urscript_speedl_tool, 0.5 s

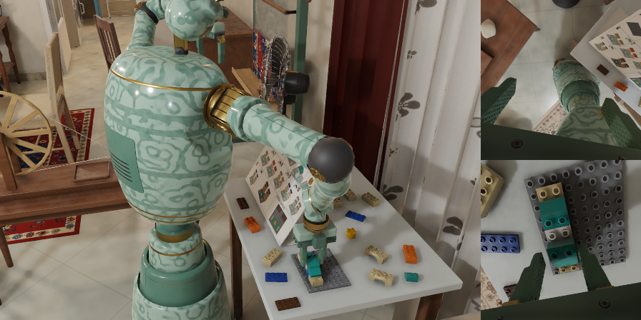R 194 869 969, -1 100 0, 97 1 22, 42. L -110 444 1557, 0 100 1, 65 1 -76, 110. Base. Camera 932, -1 49 87, 100 1 0

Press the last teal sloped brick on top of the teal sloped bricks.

speedl(in_tool([0.000, 0.002, -0.026, 0.00, 0.00, 0.00]), a=5) # right
rq_move(157) # right
speedl(in_tool([0.000, 0.000, 0.000, 0.00, 0.00, 0.00]), a=5) # left
rq_move(0) # left
set_base([0.000, 0.000, 0.000])
